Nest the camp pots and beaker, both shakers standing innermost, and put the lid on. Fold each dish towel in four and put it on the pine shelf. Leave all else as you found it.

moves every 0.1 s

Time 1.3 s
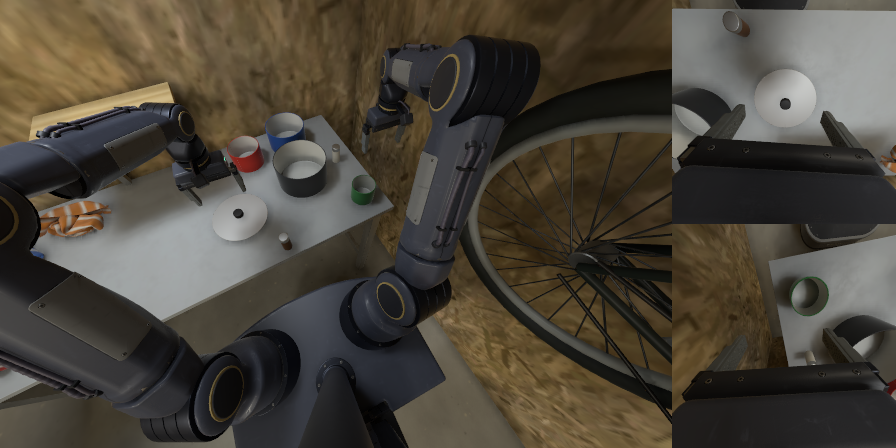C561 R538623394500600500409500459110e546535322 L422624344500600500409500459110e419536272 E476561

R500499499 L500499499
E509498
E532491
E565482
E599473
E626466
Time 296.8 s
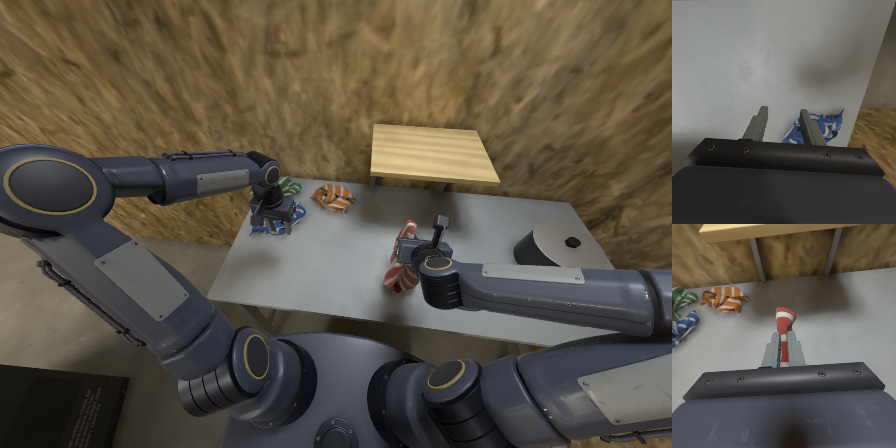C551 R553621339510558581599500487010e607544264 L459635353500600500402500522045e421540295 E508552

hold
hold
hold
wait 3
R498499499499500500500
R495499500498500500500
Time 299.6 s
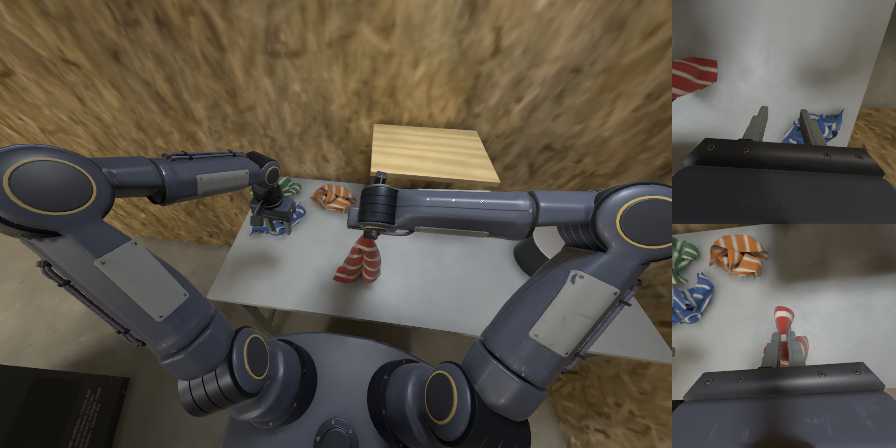C551 R524620347506587549599500488010e594552297 L459635353500600500402500522045e421540295 E508552

hold
hold
hold
hold
hold
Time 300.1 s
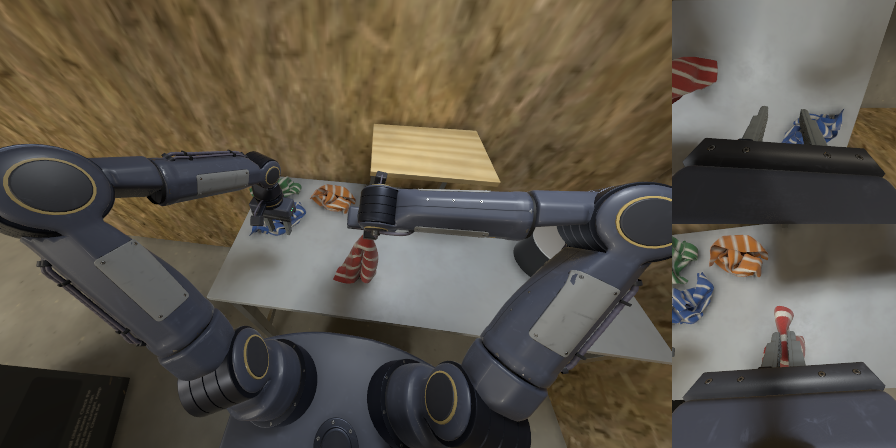C551 R524620347506587549599500488010e594552297 L459635353500600500402500522045e421540295 E508552

hold
hold
hold
hold
hold
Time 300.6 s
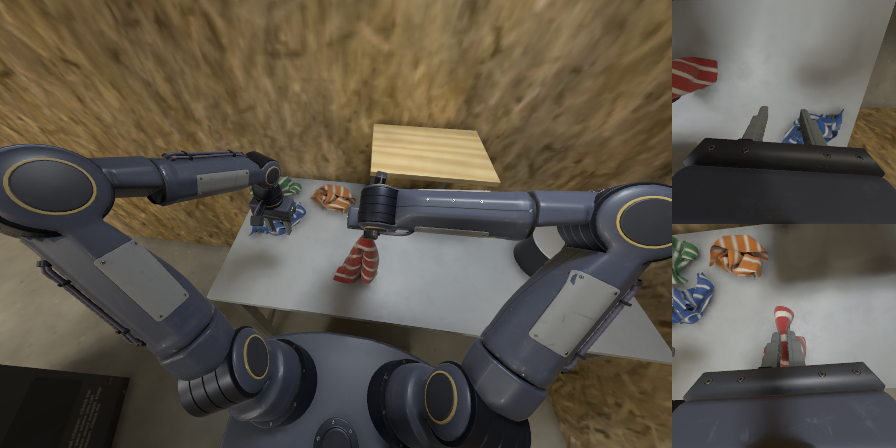C551 R524620347506587549599500488010e594552297 L459635353500600500402500522045e421540295 E508552

hold
hold
hold
hold
hold
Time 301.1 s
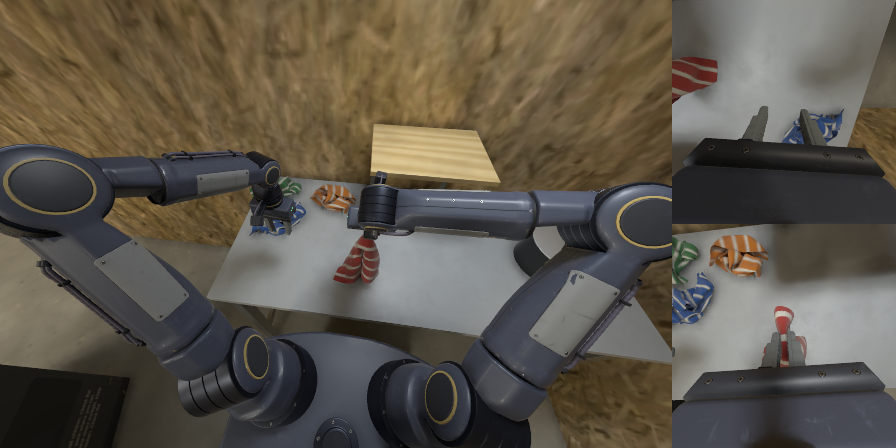C551 R524620347506587549599500488010e594552297 L459635353500600500402500522045e421540295 E508552

hold
hold
hold
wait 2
R502500499 L502500498500502500500
R503501499 L504501497500504500500
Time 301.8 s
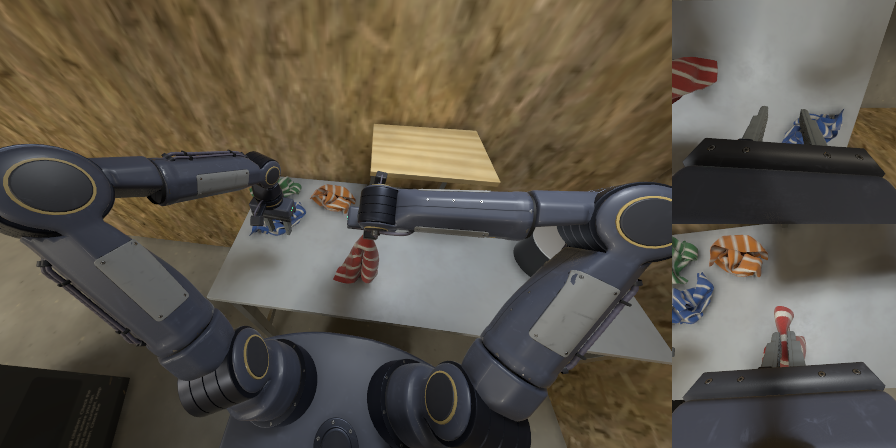C551 R525620347506587549599500488010e594552297 L459635353500600500403500523045e421540295 E508552

R506504499 L508503495500509500500
R508506500 L511505493500512500500
R510508500 L514507492500515500500
R510508500 L515507492500517500500
R511508500 L516507491500518500500
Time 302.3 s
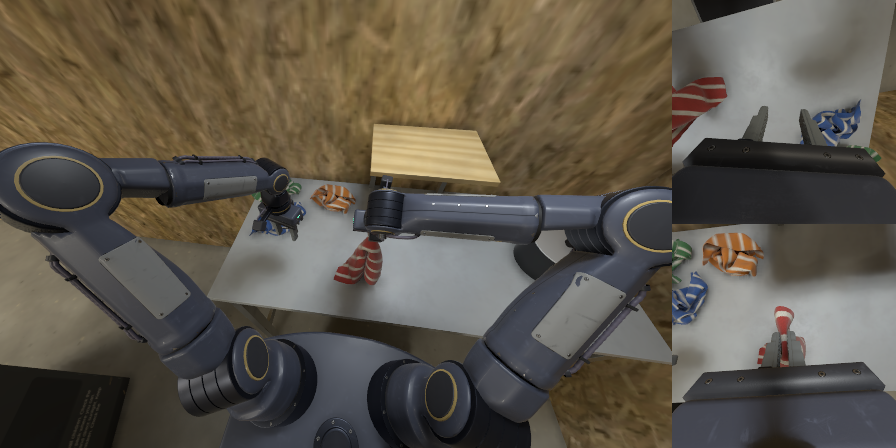C551 R528624347506587549599500488010e597553295 L465638350500600500410500544045e422541298 E508552

R511508500 L516507491501517500497
R511509500 L516508491501518500497
R511509500e508506499 L516507491500517500497
R511509500e509506499 L516507492500518500500
R511508500e508505498 L516507491500518500500
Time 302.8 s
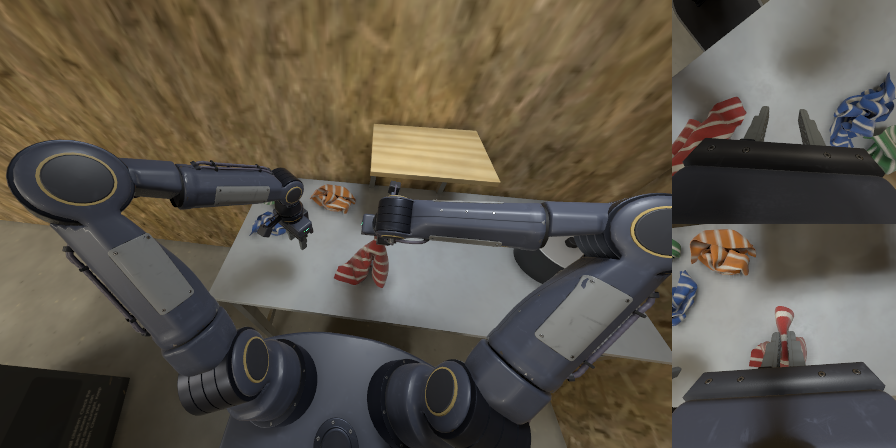C551 R534628348506587549599500488010e601555294 L473642347500600500428500569042e423543302 E508552

R511508500 L515508491500517500500
R511508500 L516508491500517500500
R511509501 L516507491500517500500
R511509500 L516507491500518500500
R511508500 L515507491500518500500
